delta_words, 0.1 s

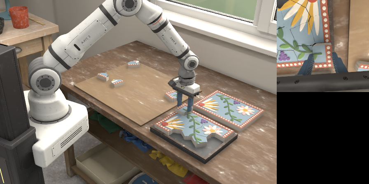R 208 810 1262, 0 100 0, -69 0 72, 46. Base. Camera 873, 0 51 86, 100 -1 0

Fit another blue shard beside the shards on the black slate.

R down 5 near 2 close 11 B500500500
